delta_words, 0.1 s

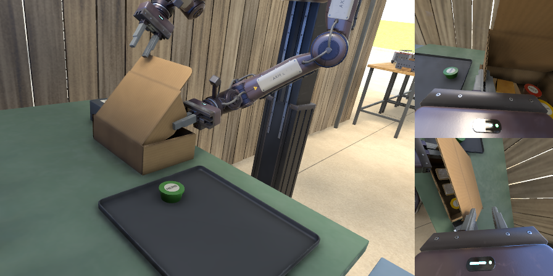R -181 127 918, -31 78 -54, -67 -59 -46, 37. L -52 291 766, -69 18 -71, -72 -2 69, 2. Base. Camera 408, 4 39 92, 99 -11 0

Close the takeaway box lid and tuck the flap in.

R right 29 down 2 near 26 tipaway 3 ccw 6 tipleft 3 close 7 L left 1 tipaway 0 close 2 B500500500
